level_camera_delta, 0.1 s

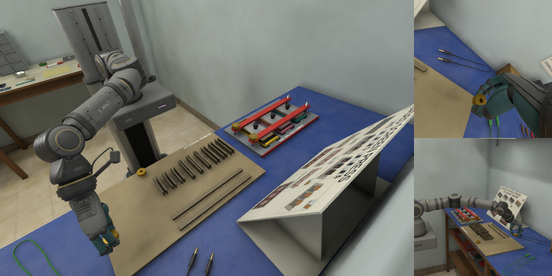R -239 410 182, 0 100 0, 42 0 -91, 21, tips 13 22 104, 20 54 105, 6 57 105. Base. Camera 1288, -6 64 76, 100 9 0

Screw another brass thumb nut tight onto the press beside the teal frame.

R500482501500500500485t501513496i499494498m500494498
